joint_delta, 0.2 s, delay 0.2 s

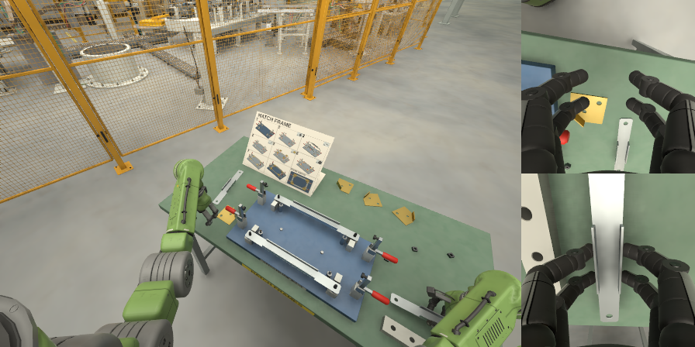R joints 57 -23 73 44 38 -114 7, 299 -525 902, 0 0 -100, 90 -44 0, 26, tips 19 -21 146, 18 21 146, -18 21 146, -18 -21 146. L joints 8 17 35 51 46 -129 -74, 586 263 951, -1 0 -100, 38 93 0, 45, tips 18 31 146, 18 -30 146, -18 -31 146, -18 31 146. Torso joints 824. Base. Camera 115 3 1674, 71 5 -70, 6 -100 0

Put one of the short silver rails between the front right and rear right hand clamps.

R399502606488582354456485t500519492i500473489m500474489r500525489 L500500500500500500500501t500500500i500500500m500500500r500500500 B500500500
